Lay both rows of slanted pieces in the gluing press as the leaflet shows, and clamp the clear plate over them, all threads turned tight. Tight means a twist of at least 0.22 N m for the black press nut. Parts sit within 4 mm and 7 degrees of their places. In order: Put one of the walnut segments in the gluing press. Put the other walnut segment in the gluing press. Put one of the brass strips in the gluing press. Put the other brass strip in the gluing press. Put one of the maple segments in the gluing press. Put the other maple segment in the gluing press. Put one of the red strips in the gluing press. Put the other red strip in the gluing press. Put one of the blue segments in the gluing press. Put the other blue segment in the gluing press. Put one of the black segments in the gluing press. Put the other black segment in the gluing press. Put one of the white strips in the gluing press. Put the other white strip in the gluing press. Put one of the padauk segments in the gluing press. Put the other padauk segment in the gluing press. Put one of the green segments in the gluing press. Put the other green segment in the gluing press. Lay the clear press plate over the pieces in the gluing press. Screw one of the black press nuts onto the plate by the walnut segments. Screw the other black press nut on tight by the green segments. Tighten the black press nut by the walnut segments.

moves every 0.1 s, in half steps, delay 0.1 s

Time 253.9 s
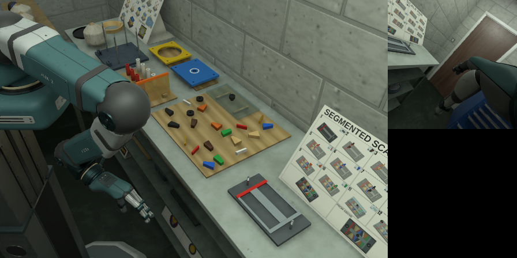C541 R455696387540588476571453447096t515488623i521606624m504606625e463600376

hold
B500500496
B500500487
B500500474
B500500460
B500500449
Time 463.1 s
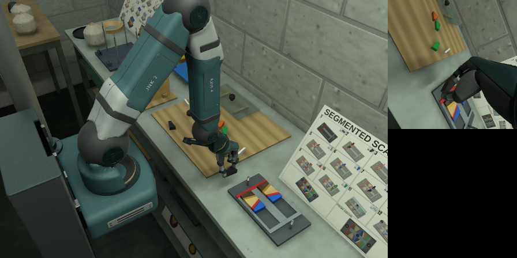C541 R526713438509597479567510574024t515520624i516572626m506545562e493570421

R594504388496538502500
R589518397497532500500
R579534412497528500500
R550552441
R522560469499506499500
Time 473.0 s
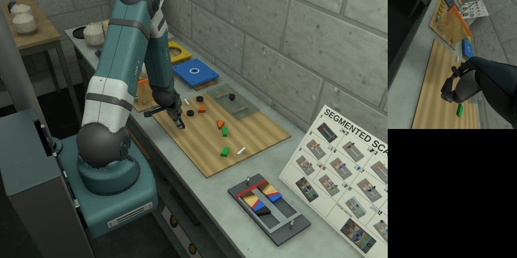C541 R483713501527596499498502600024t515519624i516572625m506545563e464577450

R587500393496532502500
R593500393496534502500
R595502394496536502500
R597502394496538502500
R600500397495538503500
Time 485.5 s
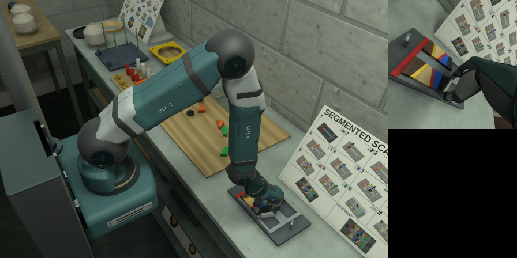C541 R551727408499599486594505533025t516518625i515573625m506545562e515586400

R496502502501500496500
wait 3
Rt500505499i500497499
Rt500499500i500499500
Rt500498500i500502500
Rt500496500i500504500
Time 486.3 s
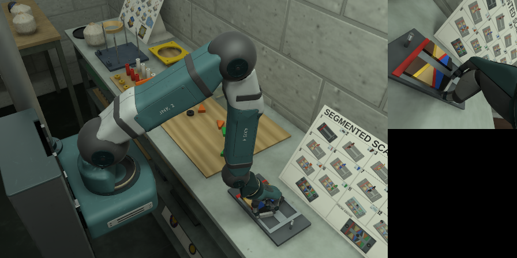C541 R550728408504599487595501533026t516518625i515574625m506545562e515587401

Rt500495500i500506500m500499503
Rt500497500i500505500m500498507
Rm500498508
Rt500501500i500501500m500499507
Rm500501505
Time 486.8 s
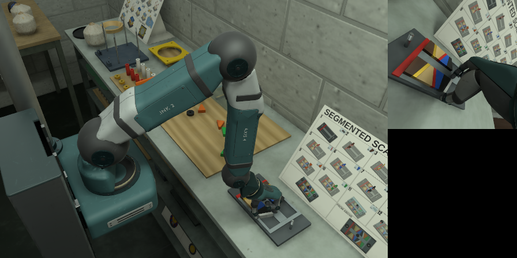C541 R550728408504599487595501533033t516513625i515579625m506543568e515587401

hold
Rt499500500m500501502
hold
R499484501
R499456501
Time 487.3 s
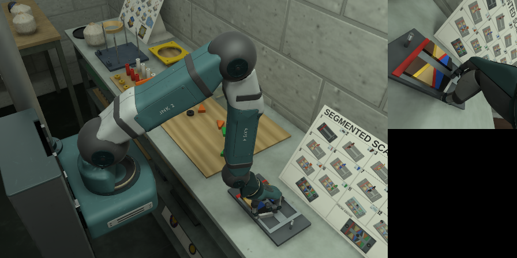C541 R550727408504599487595501533032t515514625i515580625m506544574e515587401

R486440522499492499500
R465442554499480499500
R447458584496470499500
R438482603496462499500
R433496614497456497500
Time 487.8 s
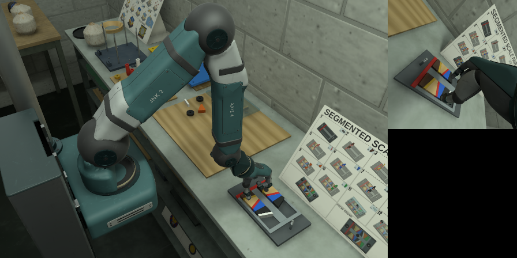C541 R542714421508599486588500548033t515514625i515580625m506544574e504575406

R432500619496454496500
R433502620497454495500
R432502621497454495500
R433502623497454495500
R433502626498454493500
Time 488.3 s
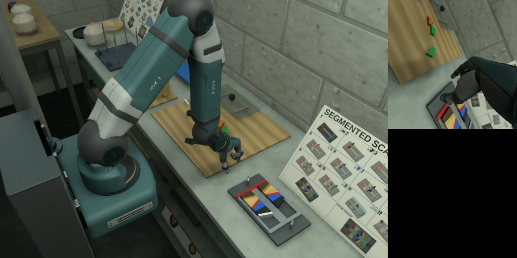C541 R526714451518597487560500580033t515514625i515580625m506544574e495574425

R436502625498454493500
R436502625498456493500
R439502625498458493500
R441502627498460493500
R443502626500464492500
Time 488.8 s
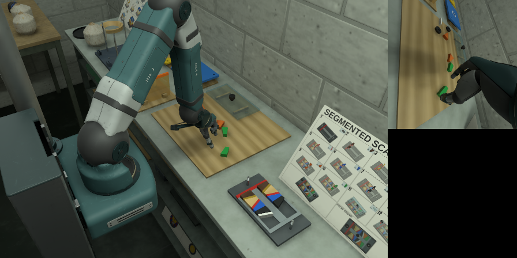C541 R511714484529595493523499597033t515514625i515580625m506544574e483577441

R443502626501466493500
R446502626501468493500
R449502626500470492500
R453502627502472491500
R453502627502474491500
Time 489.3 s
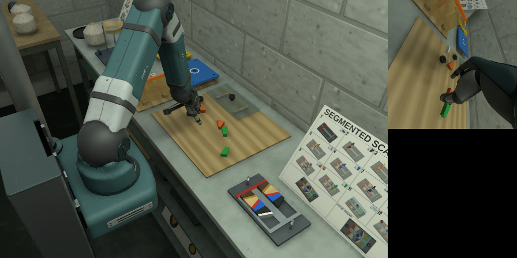C541 R499715517537593503493500600033t515514625i515580625m506544574e472583453

R456502627501476493500
R459502627501480493500
R463510622503482494500
R467524612503484494500
R474540586501488496500
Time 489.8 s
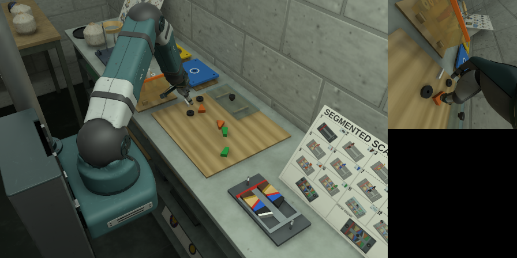C541 R489716550542590511474501596033t515514625i515580625m506544574e465596464

R484552550503494497500
R493546523
R496524507503498500500
hold
hold
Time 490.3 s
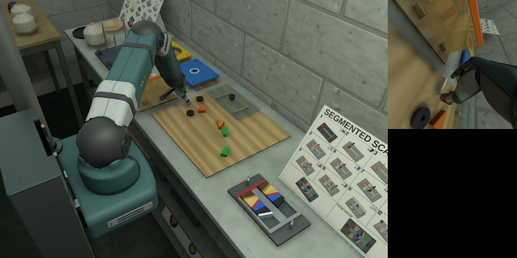C541 R486725560543589514469500595033t515514625i515580625m506544574e463610470

R499500499500500500500
hold
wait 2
R503508500
R504516498500498497500
R504520498
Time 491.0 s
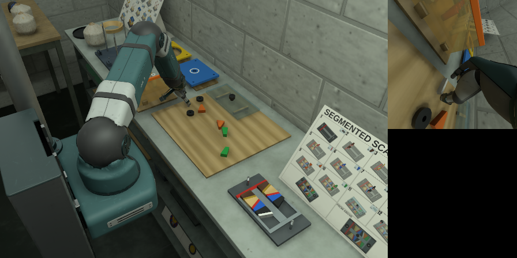C541 R486726560543589514469500595033t515514625i515580625m506544574e463611470

R503518500
R500510500
R500504500
hold
hold
Rt500505500i500495500
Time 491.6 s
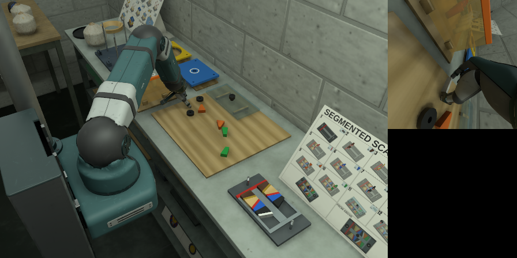C541 R487730560544589514468501595033t515514625i515580625m506544574e464614471

hold
Rt500505500i500495500
Rt500505500i500495500
Rt500501500i500499500
Rt500505499i500495499m500500499
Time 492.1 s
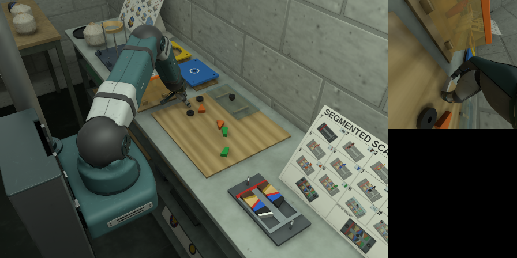C541 R487730560544589514468501595026t515519625i515575626m506544574e464614471

Rt501508498i501492498m500500497
Ri501492499
Rt501509499i501492499m500500497
Rm500500497
Rm500500497
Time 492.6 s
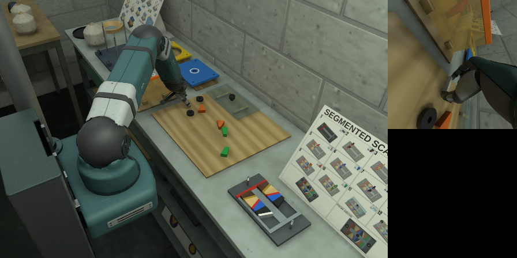C541 R487730560544589514468501595024t515520624i515574625m506544570e464614471

Rm500500497
R500494500
R500470500t500505499i500496499m500500497
R502442491t499496501i499504501m500500506
R506442478500502500500
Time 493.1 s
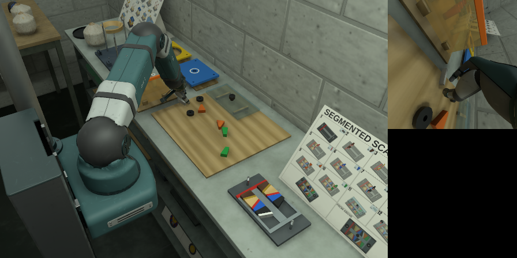C541 R487725560544589514468501595011t516528623i516565624m506544566e463611470

R506470481m500500503
Rm500500502
Rm500500502
hold
hold
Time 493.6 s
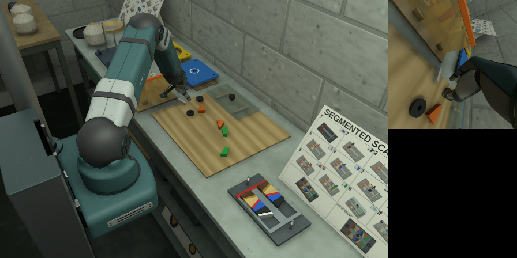C541 R487720557544589514469501595019t515523625i515571625m507544573e463604468

Rt500492500i500508500
Rt500491500i500509500
hold
hold
hold
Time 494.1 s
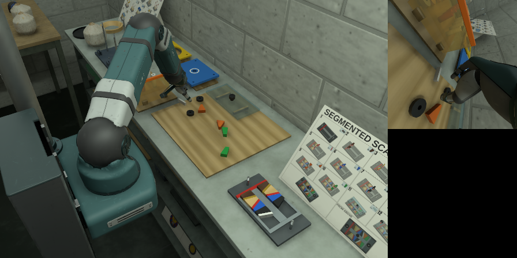C541 R487720557544589514469501595031t515515625i515579625m507544574e464604468

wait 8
Rt500499500i500501500m500500501
Rt500494501i501508502m499501512
Rt500484501i503515501m498509532
Rt500478499i505521499m498538547
Rt500480497i505517498m498559538
Ri503512497m499553519
